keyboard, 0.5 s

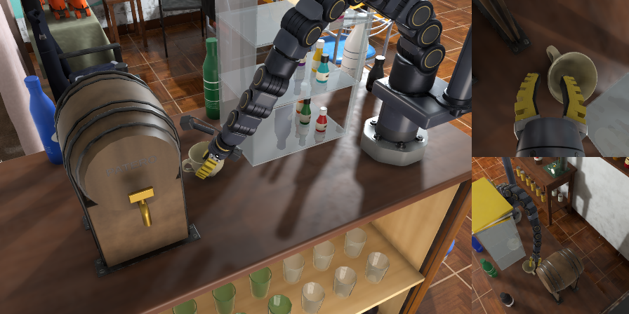R -76 626 717, -48 84 25, 25 -14 96, 34. Camera 688, -1 65 76, 100 1 0

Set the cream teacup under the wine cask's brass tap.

> a2 f2 w1 x34
